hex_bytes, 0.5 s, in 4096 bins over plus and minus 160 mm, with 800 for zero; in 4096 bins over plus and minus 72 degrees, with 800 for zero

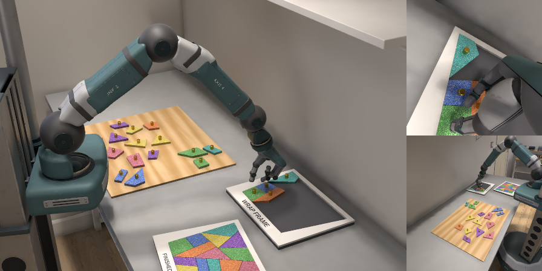R 149 932 1468, -33 94 1, 94 33 12, 16, tips 19 10 125, 19 43 118, 5 40 64. Base. Camera 985, -2 46 89, 100 4 0

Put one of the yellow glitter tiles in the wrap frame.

CFD3D09B68087AC6C6DFE80481C801800800800800800800800800800
